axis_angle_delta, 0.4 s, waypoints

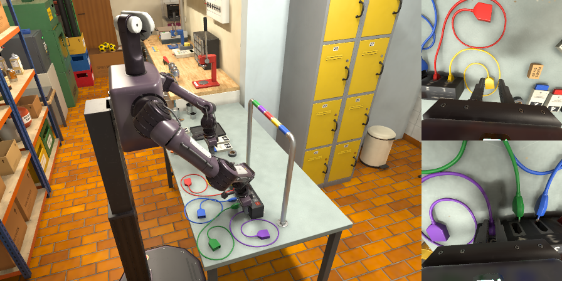R 468 -117 795, 17 1 -99, 0 100 1, 13. L 413 261 908, 7 0 -100, -1 100 0, 30. Base. Camera 24 -1089 1873, 23 82 -53, 96 -29 -3

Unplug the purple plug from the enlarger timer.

right position: -4.3 0.0 -0.8; rotation: -0.24 0.91 0.33 1.6; gripper: 0.0
left position: -0.3 -0.1 0.2; rotation: 0.09 -1.00 0.03 0.2
base: -0.1 0.0 -0.1
